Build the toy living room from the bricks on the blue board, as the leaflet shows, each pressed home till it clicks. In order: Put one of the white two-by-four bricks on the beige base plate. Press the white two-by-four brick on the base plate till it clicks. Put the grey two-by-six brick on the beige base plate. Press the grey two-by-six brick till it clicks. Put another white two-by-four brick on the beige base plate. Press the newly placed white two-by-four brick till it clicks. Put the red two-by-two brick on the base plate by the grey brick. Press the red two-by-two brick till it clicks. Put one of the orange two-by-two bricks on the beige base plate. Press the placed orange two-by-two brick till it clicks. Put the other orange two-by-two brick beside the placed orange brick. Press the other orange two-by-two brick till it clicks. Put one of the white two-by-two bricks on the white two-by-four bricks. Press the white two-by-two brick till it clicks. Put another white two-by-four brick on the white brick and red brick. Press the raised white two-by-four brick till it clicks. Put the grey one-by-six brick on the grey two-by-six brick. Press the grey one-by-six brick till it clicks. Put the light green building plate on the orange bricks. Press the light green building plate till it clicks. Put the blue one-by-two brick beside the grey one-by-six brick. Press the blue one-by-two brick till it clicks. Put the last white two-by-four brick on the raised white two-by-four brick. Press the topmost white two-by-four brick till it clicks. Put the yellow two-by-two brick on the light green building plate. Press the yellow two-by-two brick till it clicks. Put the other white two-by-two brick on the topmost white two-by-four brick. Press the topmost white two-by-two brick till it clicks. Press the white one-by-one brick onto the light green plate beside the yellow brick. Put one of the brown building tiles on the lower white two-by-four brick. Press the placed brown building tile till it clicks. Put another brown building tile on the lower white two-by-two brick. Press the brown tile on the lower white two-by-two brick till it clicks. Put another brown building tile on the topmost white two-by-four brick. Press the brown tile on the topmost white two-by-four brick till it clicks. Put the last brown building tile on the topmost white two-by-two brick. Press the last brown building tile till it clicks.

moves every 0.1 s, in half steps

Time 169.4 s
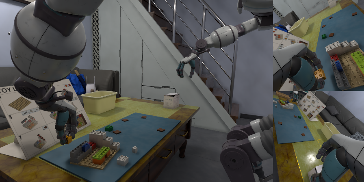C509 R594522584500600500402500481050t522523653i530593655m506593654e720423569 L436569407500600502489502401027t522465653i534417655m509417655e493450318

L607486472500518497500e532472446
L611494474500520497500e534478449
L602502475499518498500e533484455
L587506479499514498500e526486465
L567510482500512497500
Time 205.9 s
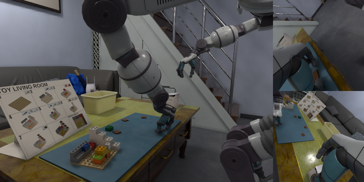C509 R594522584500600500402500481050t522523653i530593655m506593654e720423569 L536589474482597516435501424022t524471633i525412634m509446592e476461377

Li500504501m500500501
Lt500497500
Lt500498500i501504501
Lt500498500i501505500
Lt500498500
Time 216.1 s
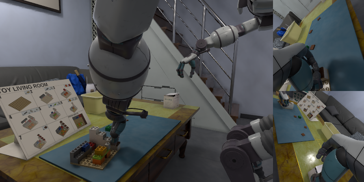C509 R594522584500600500402500481050t522523653i530593655m506593654e720423569 L477581421477597501499501400000t524453632i528432632m509446584e502456308

L501466504498500501500t500505502i499494503m500500503
L507456525i499496501m500499505
L514458542t500501500i499499500
L521466564499502498500t500504500i499497500
L525476579t500507500i499494500
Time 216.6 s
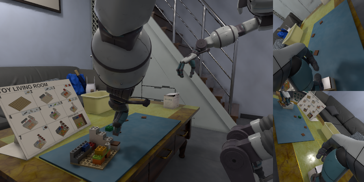C509 R594522584500600500402500481050t522523653i530593655m506593654e720423569 L479572429477597500499500400001t524457633i527426635m509445592e500455309

L533484603499504498500t500510501i499490500e463534563
L538490617499504498500t500511501i499489500e458544580
L541492630500504497500t500510499i499489499e456548594
L542498631500504497500t500508500i499493500
L542498631502504499500
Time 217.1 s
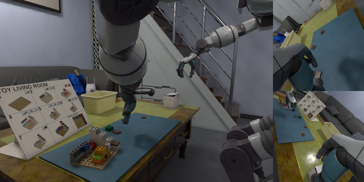C509 R594522584500600500402500481050t522523653i530593655m506593654e720423569 L488570458479598501496500400024t524472633i525411635m509445593e490466330

L544500630500504500500t500502500
L544500630499504498500e473544616
L542498631500504497500e478538623
L544498630500506497500e483534623
L544498630e492536622
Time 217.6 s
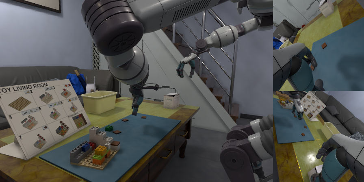C509 R594522584500600500402500481050t522523653i530593655m506593654e720423569 L499570491481598501492499400026t524474633i525410635m509445593e484478360

L542500629502504499500e498532622
L542504624502504499500e505528619
L536508606502504499500e509524604
L528510587
L521516567502502499500
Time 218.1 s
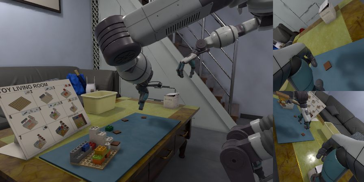C509 R594522584500600500402500481050t522523653i530593655m506593654e720424569 L508571520482598501489499401026t524474633i525410635m509445593e485484388

L518520554
L511528534
L506534518
L501526504
L501510502
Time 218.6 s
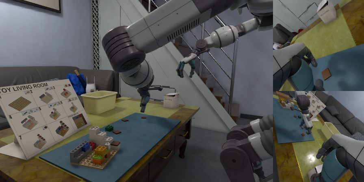C509 R594522584500600500402500481050t522523653i530593655m506593654e720423569 L511578529483599501488499401026t524474633i525410635m509445593e488489397

hold
hold
hold
L504516502500502500500
L509532506e507510512
L513542508500502500500
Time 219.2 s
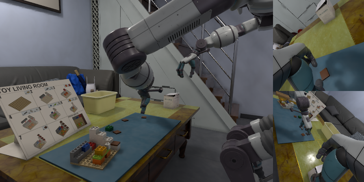C509 R594522584500600500402500481050t522523653i530593655m506593654e720423569 L512581529483599502487500401026t524474633i525410635m509445593e489491398

L512540509500502500500
L506536505
L504528502t500498500i500502500
L502518499t500499500i500502499
L501512502t501497500i501504499m500501498
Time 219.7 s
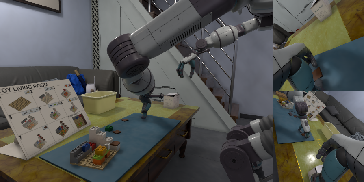C509 R594522584500600500402500481050t522523653i530593655m506593654e720424569 L513589530483599502487500401024t524473633i525411635m509445593e492495400

L500508500t500498500i500503500m500501500
Lt500496500i500504501
Lt500496500i501504501
hold
Lt500497500i501505500m500499500
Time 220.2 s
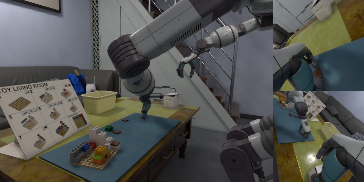C509 R594522584500600500402500481050t522523653i530593655m506593654e720424569 L513589531483599503487500401018t524468633i525414635m509446593e492495400

hold
Lt500498500i500505500
Lt500499500i500505500
Lt500503500
Li501504500
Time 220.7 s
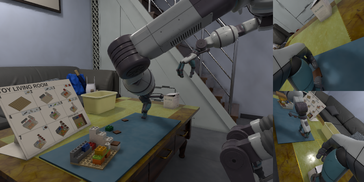C509 R594522584500600500402500481050t522523653i530593655m506593654e720424569 L514589531483599503487500401014t524467633i526419635m509445593e492495400

Lt500501500i500501500
Lt500496499i500502499m500500498
Lt500494499i500503499m500501496
Lt500496499
Lm500500496
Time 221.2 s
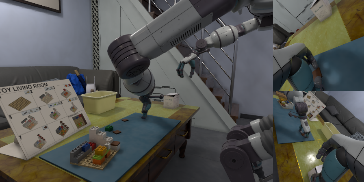C509 R594522584500600500402500481050t522523653i530593655m506593654e720424569 L514589531483599502487500401013t524466633i526419634m509446589e492495400

L499504498m500500496
L499500498
L499492498m500500498
L499480498
L500466500t500497499i500504499
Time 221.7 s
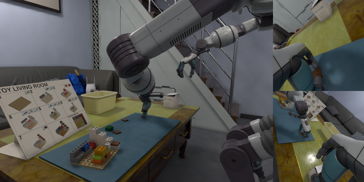C509 R594522584500600500402500481050t522523653i530593655m506593654e720424569 L513587530483599502487500401013t524466633i526419635m509446585e491494399

L499458498m500499497
L498458497e484474495
L497460490
L495462484
L490464477499502498500
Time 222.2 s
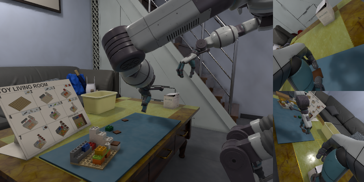C509 R594522584500600500402500481050t522523653i530593655m506593654e720424569 L513576528483599502486500401013t524466633i526420635m509445582e488489397

L489468473
L485472467m500500499
L483474458499502498500
L473476435499502496500e478462439
L465478411499504496500
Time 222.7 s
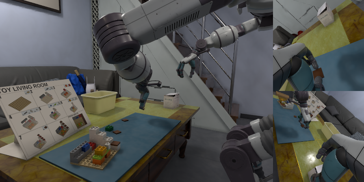C509 R594522585500600500402500481050t522523653i530593655m506593654e720423569 L508569516485599502484500401013t524466633i526420635m509445581e483482386

L456482390499504496500i501504499
L452490378498506494500t501496498i501505498m500500499
L450498375498506494500t501495498m500500498e491442389
L449500373498506494500i501506497e494436394
L449500373498506494500t500494498i501507497e500434397
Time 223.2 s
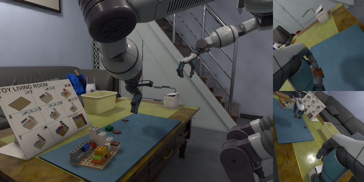C509 R594522584500600500402500481050t522523653i530593655m506593654e720423569 L496567485488599502480500402013t525466633i526420635m509445580e481469358

L450500372497506492500t500493498m500499499
L449498373498506494500
L449500373498506494500
L449500373498506494500
L449500373498504494500
